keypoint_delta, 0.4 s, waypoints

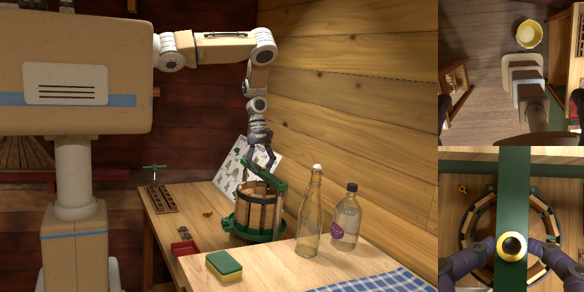R 179 399 1201, 13 94 -32, -93 0 -36, 27, tips 0 -22 145, 0 22 146. L -658 -15 1305, 0 100 0, 94 0 33, 126, tips 0 75 146, 0 -74 147. Base. Camera 1476, 2 25 97, 100 -6 0

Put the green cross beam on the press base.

R500509501486500494514500504t500532483i500454472 L500500500500500499500500499 B500500500
